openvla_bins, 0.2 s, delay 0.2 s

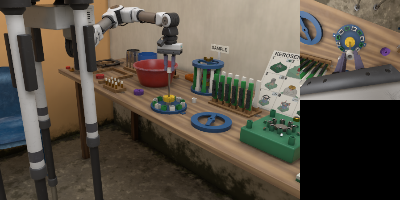R 93 -152 1405, 0 94 35, -94 -12 33, 23. Base. Camera 558, 0 -93 -35

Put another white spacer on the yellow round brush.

128 140 132 155 132 117 50 128 128 128
